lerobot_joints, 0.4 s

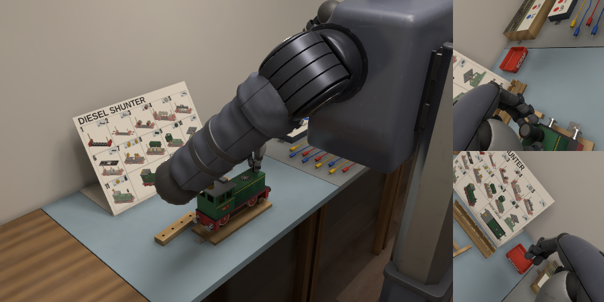R joints 52 85 -57 130 67 -55 31, 439 -300 333, 0 0 -100, 94 34 0, 78, tips 15 0 124, 24 93 126, 7 93 126, -10 40 66, -21 39 59. L joints 41 14 -83 105 16 -69 50, 398 -102 138, 0 -2 -100, -77 63 -1, 22, tips 15 -28 124, 24 -65 126, 6 -65 125, -10 -40 66, -22 -39 59. Torso joints 820. Base. Camera -257 766 774, 58 -66 -48, -75 -66 0
{"right_j1.pos": 51.5, "right_j2.pos": 85.2, "right_j3.pos": -57.0, "right_j4.pos": 130.4, "right_j5.pos": 66.5, "right_j6.pos": -54.8, "right_j7.pos": 30.6, "right_grip.pos": 81, "right_thumb_x.pos": 14.7, "right_thumb_y.pos": 0.4, "right_thumb_z.pos": 124.4, "right_index_x.pos": 24.1, "right_index_y.pos": 93.2, "right_index_z.pos": 125.8, "right_middle_x.pos": 6.7, "right_middle_y.pos": 93.2, "right_middle_z.pos": 125.7, "right_ring_x.pos": -9.6, "right_ring_y.pos": 40.0, "right_ring_z.pos": 65.8, "right_little_x.pos": -21.2, "right_little_y.pos": 38.8, "right_little_z.pos": 59.4, "left_j1.pos": 41.3, "left_j2.pos": 14.2, "left_j3.pos": -82.7, "left_j4.pos": 104.7, "left_j5.pos": 15.6, "left_j6.pos": -68.8, "left_j7.pos": 50.0, "left_grip.pos": 23, "left_thumb_x.pos": 15.4, "left_thumb_y.pos": -27.6, "left_thumb_z.pos": 124.2, "left_index_x.pos": 24.1, "left_index_y.pos": -65.3, "left_index_z.pos": 125.7, "left_middle_x.pos": 5.8, "left_middle_y.pos": -64.7, "left_middle_z.pos": 125.4, "left_ring_x.pos": -10.0, "left_ring_y.pos": -40.2, "left_ring_z.pos": 65.7, "left_little_x.pos": -21.5, "left_little_y.pos": -39.0, "left_little_z.pos": 59.1, "t1.pos": 820.3, "forward.pos": 0.0, "left.pos": 0.0, "turn_left.pos": 0.0}

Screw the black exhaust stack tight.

{"right_j1.pos": 51.6, "right_j2.pos": 85.1, "right_j3.pos": -57.0, "right_j4.pos": 130.5, "right_j5.pos": 66.5, "right_j6.pos": -54.9, "right_j7.pos": 30.6, "right_grip.pos": 81, "right_thumb_x.pos": 14.8, "right_thumb_y.pos": -0.2, "right_thumb_z.pos": 124.4, "right_index_x.pos": 24.1, "right_index_y.pos": 92.9, "right_index_z.pos": 125.8, "right_middle_x.pos": 6.7, "right_middle_y.pos": 93.2, "right_middle_z.pos": 125.8, "right_ring_x.pos": -9.8, "right_ring_y.pos": 39.9, "right_ring_z.pos": 65.0, "right_little_x.pos": -20.9, "right_little_y.pos": 38.9, "right_little_z.pos": 59.0, "left_j1.pos": 36.8, "left_j2.pos": 9.2, "left_j3.pos": -81.5, "left_j4.pos": 103.1, "left_j5.pos": 5.2, "left_j6.pos": -80.8, "left_j7.pos": 63.2, "left_grip.pos": 10, "left_thumb_x.pos": 15.0, "left_thumb_y.pos": -30.9, "left_thumb_z.pos": 124.2, "left_index_x.pos": 24.1, "left_index_y.pos": -55.5, "left_index_z.pos": 125.7, "left_middle_x.pos": 6.3, "left_middle_y.pos": -58.8, "left_middle_z.pos": 125.4, "left_ring_x.pos": -10.0, "left_ring_y.pos": -40.2, "left_ring_z.pos": 65.6, "left_little_x.pos": -21.2, "left_little_y.pos": -39.1, "left_little_z.pos": 59.1, "t1.pos": 820.0, "forward.pos": 0.0, "left.pos": 0.0, "turn_left.pos": 0.0}
